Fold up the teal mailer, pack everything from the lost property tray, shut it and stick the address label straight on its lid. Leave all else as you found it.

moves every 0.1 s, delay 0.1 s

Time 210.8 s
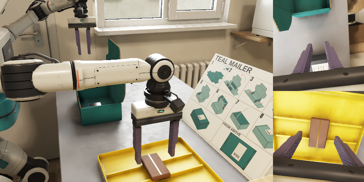C523 R515612389500600500406500467092e443544369 L436574543502600491405500469035e371527584

R500515501500500500496
R499514500
R500508500500500500496
hold
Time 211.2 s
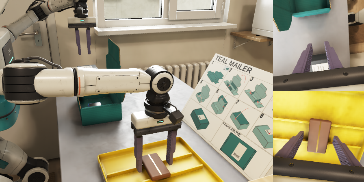C523 R515619389500600500406500467084e444546369 L437574543502600491405500469035e371527584

R500500500500500500496
R500500500
R500500500500500500496
hold
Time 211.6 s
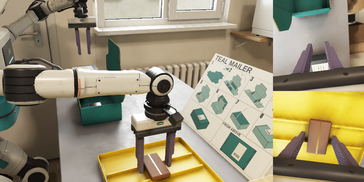C523 R515620389500600500406500467076e444546369 L436574543502600491405500469035e371527584

R500500500500500500496
hold
R500500500500500500496
hold
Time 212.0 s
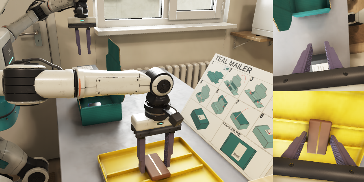C523 R515620389500600500406500467068e444546369 L436574543502600491405500469035e371527584

R500500500500500500496
hold
R500500500500500500496
hold
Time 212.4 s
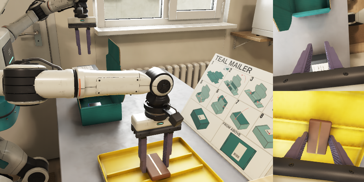C523 R515620389500600500406500467060e444546369 L436574543502600491405500469035e371527584

R500500500500500500496
hold
R500500500500500500496
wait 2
R500473500
R499448501
R492440508
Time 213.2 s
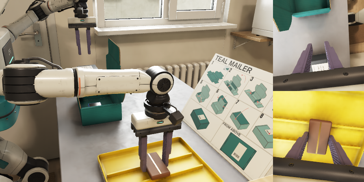C523 R515616389500600500406499467057e443544369 L437574543502600492405499469035e371527584

R483448515
R470466525
R458485534e484489482
R453496538
